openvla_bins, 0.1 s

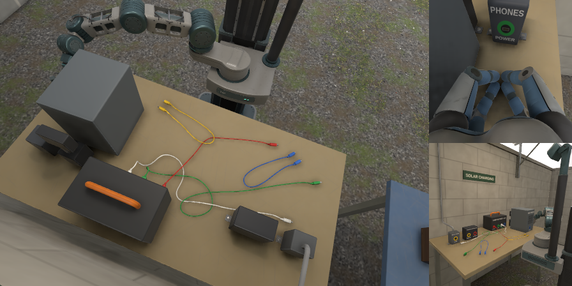R -596 -131 985, -19 93 32, -65 -37 67, 12, tips 0 -16 157, 15 0 158, 0 15 157, -15 0 157. Base. Camera 922, 9 -42 -90

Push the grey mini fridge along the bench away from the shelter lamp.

132 129 128 128 128 128 19 128 128 128 128 128 128 128 128 128 128 128 128 128 128 128
